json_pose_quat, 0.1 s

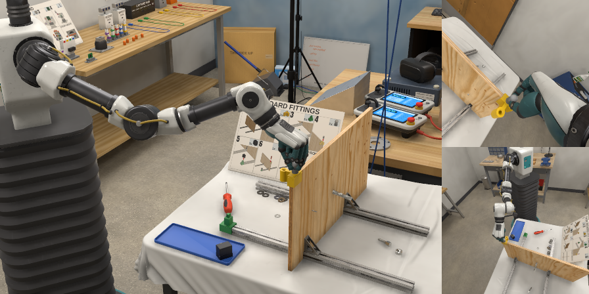R 588 -603 1086, 4 -4 -100, 76 -65 6, 0, tips 15 37 123, 16 57 125, 7 45 63, -10 43 56, -22 42 50. Base. Camera -103 -1890 1853, 32 84 -44, 93 -37 -3
{"arm": {"position": [0.588, -0.603, 1.086], "rotation": [0.028, 0.908, 0.418, 0.008], "gripper": 0.000, "thumb": [0.015, 0.037, 0.123], "index": [0.016, 0.057, 0.125], "middle": [0.007, 0.045, 0.063], "ring": [-0.010, 0.043, 0.056], "little": [-0.022, 0.042, 0.050]}, "base": [0.000, 0.000, 0.000]}

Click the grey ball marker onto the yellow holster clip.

{"arm": {"position": [0.589, -0.603, 1.088], "rotation": [0.024, 0.908, 0.418, 0.005], "thumb": [0.021, 0.076, 0.102], "index": [0.024, 0.020, 0.101]}}
